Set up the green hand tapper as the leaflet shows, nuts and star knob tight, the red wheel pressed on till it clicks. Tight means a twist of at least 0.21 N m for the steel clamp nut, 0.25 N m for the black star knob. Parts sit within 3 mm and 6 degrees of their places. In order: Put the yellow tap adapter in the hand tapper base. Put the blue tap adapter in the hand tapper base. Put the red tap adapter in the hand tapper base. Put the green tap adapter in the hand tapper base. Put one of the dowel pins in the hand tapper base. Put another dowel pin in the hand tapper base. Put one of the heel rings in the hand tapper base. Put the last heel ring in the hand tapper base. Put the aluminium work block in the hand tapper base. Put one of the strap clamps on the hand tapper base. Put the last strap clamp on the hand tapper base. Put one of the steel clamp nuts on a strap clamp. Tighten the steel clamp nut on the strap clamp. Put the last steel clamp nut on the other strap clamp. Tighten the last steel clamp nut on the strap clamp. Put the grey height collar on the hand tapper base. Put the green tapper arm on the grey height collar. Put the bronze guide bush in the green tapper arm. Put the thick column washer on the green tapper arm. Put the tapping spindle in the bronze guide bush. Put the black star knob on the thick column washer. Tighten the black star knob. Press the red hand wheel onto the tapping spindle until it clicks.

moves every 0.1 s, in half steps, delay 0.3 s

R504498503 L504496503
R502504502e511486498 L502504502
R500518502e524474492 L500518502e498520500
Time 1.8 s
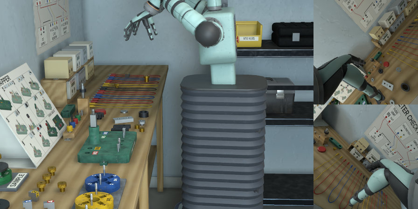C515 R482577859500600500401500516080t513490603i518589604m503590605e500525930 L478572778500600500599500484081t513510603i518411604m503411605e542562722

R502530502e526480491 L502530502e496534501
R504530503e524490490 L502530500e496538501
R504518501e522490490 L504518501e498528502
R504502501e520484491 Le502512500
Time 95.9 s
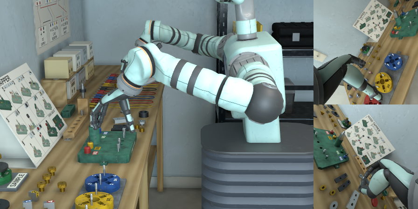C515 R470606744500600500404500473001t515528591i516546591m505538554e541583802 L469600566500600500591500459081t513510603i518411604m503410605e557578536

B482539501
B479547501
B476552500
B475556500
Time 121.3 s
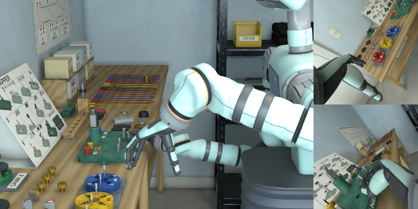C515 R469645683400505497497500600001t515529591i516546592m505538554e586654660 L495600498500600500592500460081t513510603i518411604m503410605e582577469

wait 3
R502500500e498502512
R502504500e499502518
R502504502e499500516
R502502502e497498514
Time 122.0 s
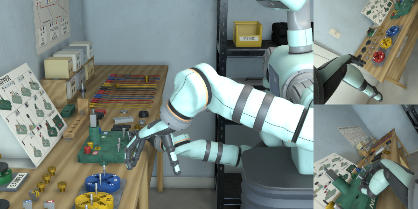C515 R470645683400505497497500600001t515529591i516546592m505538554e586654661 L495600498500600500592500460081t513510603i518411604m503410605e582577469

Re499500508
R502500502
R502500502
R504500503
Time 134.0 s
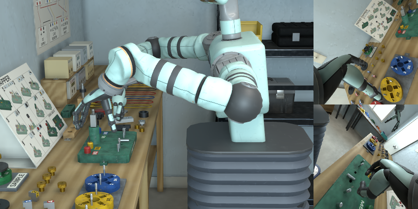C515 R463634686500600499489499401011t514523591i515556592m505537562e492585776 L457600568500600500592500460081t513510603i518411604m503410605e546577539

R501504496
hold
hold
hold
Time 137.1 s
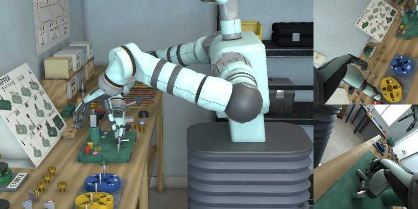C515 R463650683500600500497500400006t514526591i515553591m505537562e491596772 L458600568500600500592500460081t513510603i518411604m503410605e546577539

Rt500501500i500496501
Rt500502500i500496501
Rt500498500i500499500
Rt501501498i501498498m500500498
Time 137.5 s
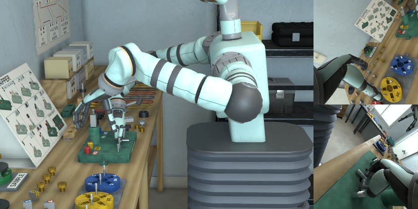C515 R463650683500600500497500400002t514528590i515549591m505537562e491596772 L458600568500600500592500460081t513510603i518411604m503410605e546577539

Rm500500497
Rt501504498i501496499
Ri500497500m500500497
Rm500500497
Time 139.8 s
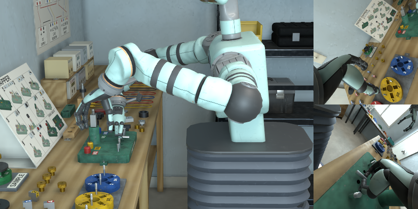C515 R463646683500600500498500400001t514529590i516547591m505537555e491593772 L458600568500600500592500460055t513495605i520429606m505426605e546577539

R502476502494510501500 Lt500492500i500505500m500505500
R501486504486520499500 Lt500497500m500504500
R503490505482526497500 Lt500501500i500502500m500501500
R503492505481528494500 Lt500494499i500505499m500505499
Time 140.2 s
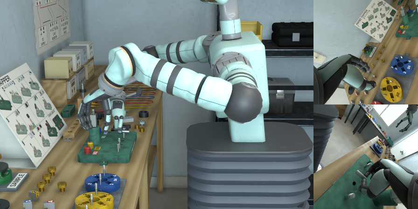C515 R463641683500600499494499400001t514529590i516547591m505537555e491590774 L457600568500600500592500460031t513482605i520439606m505439605e546577539

R501492504481528494500 Lt500498500i500501500m500501500
R501492504481530494500 Lt500494499i500503499m500503499
R501492504479530492500t501503499i501496498m500501499 Lt500501500i500498500m500499500
R501490504479528492500
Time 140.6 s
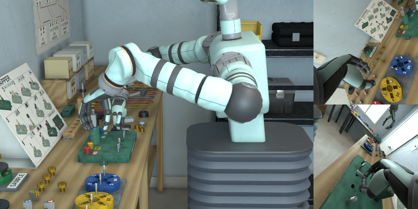C515 R463640683502599485473486405001t514529590i516547592m505537555e496593779 L458600568500600500592500460024t513479604i520443605m505443605e546577539

R503490505479528490500
R503492505480528488500 L503496505
R501492504482528488500 L505496517502500500500
R499492504482528488500 L504496531506502501500
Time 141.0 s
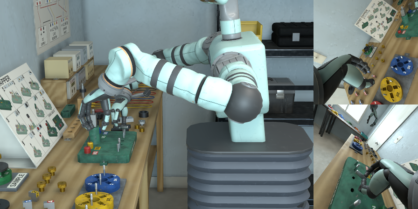C515 R463638683504595469451475417001t515528590i516546591m505538554e501597784 L458600568500600500592500460025t513479604i520441605m505442605e546577539

R501492504480528486500 L507496552510504502500
R501492504481526484500 L508496575512506502500
R501492504481526484500 L509496591516506503500
R501494504481526484500 L510496601518506503500
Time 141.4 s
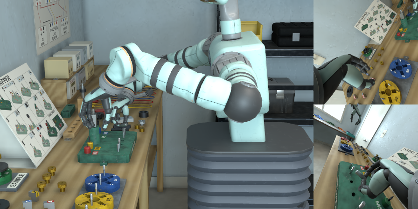C515 R463636683505589455431470434001t515528590i516546591m505538554e507604786 L458600575499600504591503458026t513480604i520441605m505442605e545577539

R502494502481524482500 L509496605520506504500
R500492502481524480500 L509496605520508504500
R499492504481524480500 L509496607520508504500
R499494504483522481500 L509496603520508504500e465422522
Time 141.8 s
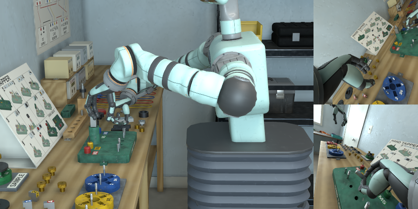C515 R462635683507581441416473453001t515528590i516546591m505538554e512612786 L459600597497599516589510455026t513480604i520441605m505442605e541572539

R499494504485518483500 L509496581518506503500e467470512
R500494502488514488500 L509496563516504503500
R500496498490512488500 L507496558514504503500
R500496498490512486500 L504498564511504504500
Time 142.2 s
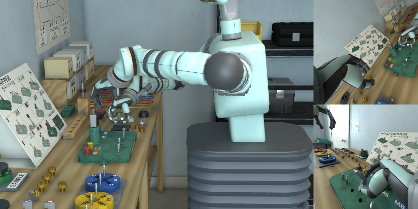C515 R462634684508571430406482471001t515528590i516546591m505538554e516617785 L460600619496596529586518452026t513480604i520441605m505442605e534560542

R498494502487514483500 L507500583515504505500
R497494504485514483500 L508502599518506503500
R499496504488512486500 L509506607518506503500
R497496504492508488500 L509514607519506506500
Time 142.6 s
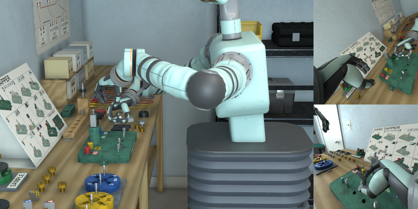C515 R461633683508564424402491482001t515528590i516546591m505538554e518621784 L460600634495592539584525452026t513480604i520441605m505442605e521575544

R493494503495504493500 L506522601519506506500
R494494501496502497500 L505532593517506505500e450602572
L503544580515504505500
L502548564509502504500
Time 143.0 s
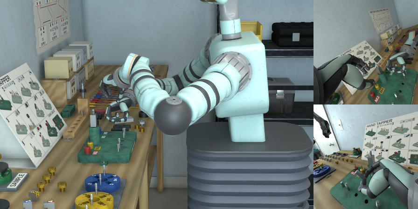C515 R460632684509558419401499488001t515528590i516546591m505538554e519622783 L461604658494586551581534451026t513480604i520441605m505442605e502594556

L502544545
R502496500 L499538528
L501526516
L501514508
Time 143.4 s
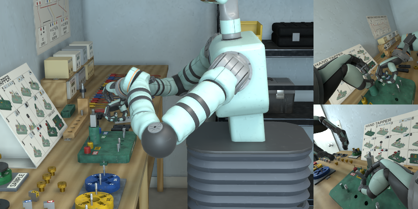C515 R459632684509557419401500489001t515528590i516546591m505538554e519622783 L461612672494582557578539452026t513480604i520441605m505442605e498609566

L501506504
hold
hold
hold
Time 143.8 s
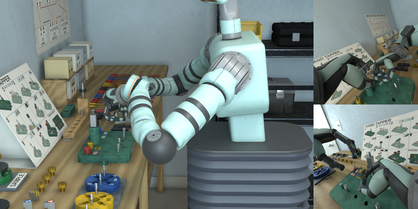C515 R459632684509557419401500489001t515528590i516546591m505538554e519622783 L460618676494582557578540452026t513480604i520441605m505442605e498616571

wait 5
L500496498
hold
L502498498
hold
hold
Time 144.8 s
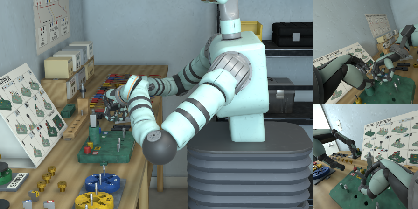C515 R459632684509557419401500489001t515528590i516546591m505538554e519622783 L460618676493582557578540452026t513480604i520441605m505442605e498615571

L503504505504498503500
L504512511507498505500
L505518515509496506500
L507520518509496506500
L505518515505498505500
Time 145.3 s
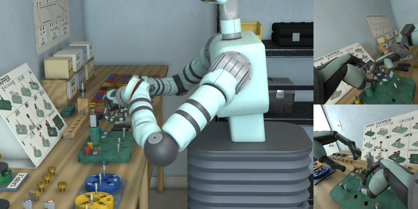C515 R459632684509557419401500489001t515528590i516546591m505538554e519622783 L460620677491580559578542454026t513480604i520441605m505442605e500619572

L502514513
L500510510
L501508508
hold
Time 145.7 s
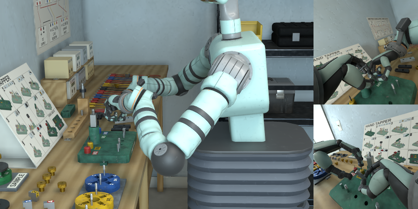C515 R459632684509557419401500489001t515528590i516546591m505538554e519622783 L460624680488577562577547457026t513480604i520441605m505442605e504626576

hold
hold
hold
hold
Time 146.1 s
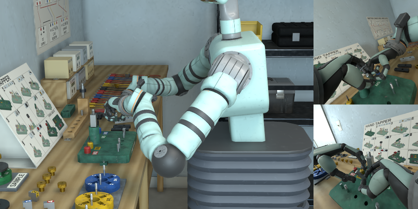C515 R459632684509557419401500489001t515528590i516546591m505538554e519622783 L460625681488577562577547457026t513480604i520441605m505442605e504627577

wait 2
Lt500496500i500504500m500504500
hold
Lt500496500i500504500m500504500
Lt500496500i500504500m500504500
Li500504500m500504500
Lt500497500i500504500m500504500
Lt500496500i500505500m500504500
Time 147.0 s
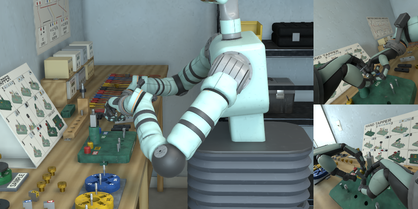C515 R459632684509557419401500489001t515528590i516546591m505538554e519622783 L460625681488577562577547457017t513475604i520445605m505446605e504627577

Li500505500m500504500
Lt500496500i500505500m500504500
Lt500496500i500505500m500505500
Lt500499500i500505500m500505500
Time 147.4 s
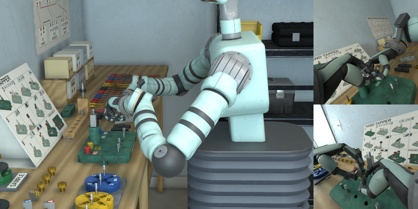C515 R459632684509557419401500489001t515528590i516546591m505538554e519622783 L460625681488577562577547457008t513472604i520451605m505451605e504627577

Li500503500m500501500
Lt500494498i499502499m500501499
Li499500499
Lt500491498i499502499m500503499
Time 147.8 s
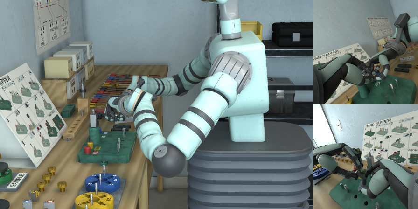C515 R459632684509557419401500489001t515528590i516546591m505538554e519622783 L460625681488577562577547457004t513471605i520455606m506454606e504627577

Lt500493498
Li500504499
Lm499504498
hold
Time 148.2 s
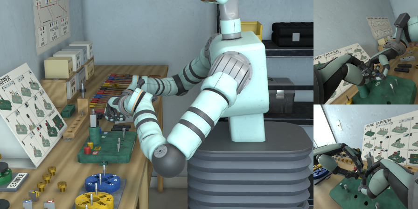C515 R459632684509557419401500489001t515528590i516546591m505538554e519622783 L460625681488577562577547457003t513469604i520454606m506453606e504627577

Rt500501500i500498499
Rt499500500i500499500
Rt500499500i500501500
Rt500498500i500502500
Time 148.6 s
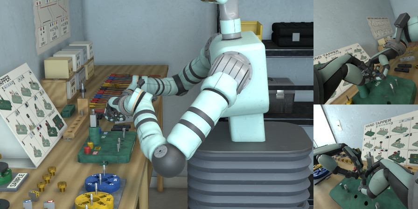C515 R459632684509557419401500489001t515528590i516546591m505538554e519622783 L460625681488577562577547457002t513469604i520456605m505454605e504627577

Rt500498500i500503500
Rt500497500i500503500
Rt500492500i499510500m500499503
Rt499491501i498511500m500500505
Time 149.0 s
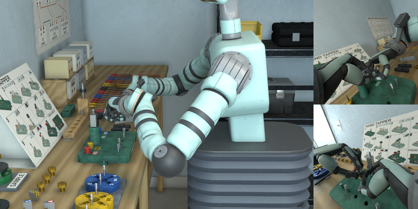C515 R459632684509557419401500489004t515526590i516549592m505538554e519622783 L460625681488577562577547457002t513469604i520456605m505454605e504627577

Rt499494501m500500505
Rt499498500m500500505
hold
Rm500499503
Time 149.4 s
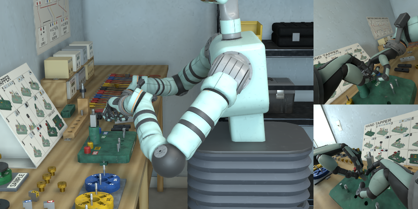C515 R459632684509557419401500489017t514518591i514559592m505537558e519622783 L460625681488577562577547457002t513469604i520456605m505454605e504627577

hold
Rm500500501
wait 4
R500498498
hold
hold
hold
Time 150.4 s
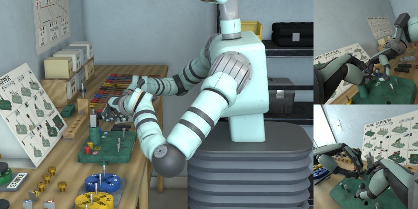C515 R459632684509557419401500489017t514518591i514560592m505537562e519622783 L460625681488577562577547457002t513469604i520456605m505454605e504627577

R503492507
R501486514
R501484518
R500480522
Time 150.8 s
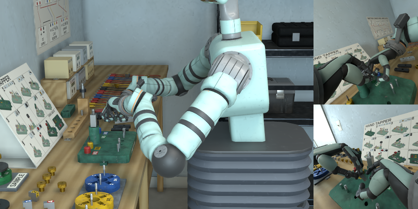C515 R459632684509557419401500489017t514518591i514560592m505537562e519622783 L460625681488577562577547457002t513469604i520456605m505454605e504627577

R499470536
R498460553502500500500
R499452569512500502500
R501448582520498504500
